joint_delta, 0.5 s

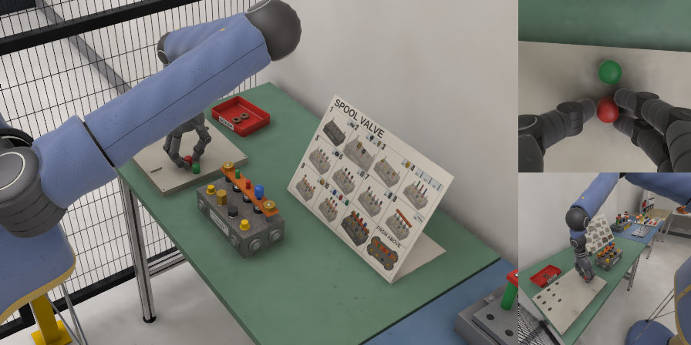R joints 111 12 -118 113 -61 9 16, 635 62 24, 1 0 -100, -99 12 -1, 19, tips 0 -21 176, 15 20 178, -15 21 178. Torso joints 671. Base. Camera -191 -1191 1174, 51 59 -63, 75 -66 0

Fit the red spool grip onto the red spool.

R500500500500500500500481t500513496i500490497m500490497 B500500500
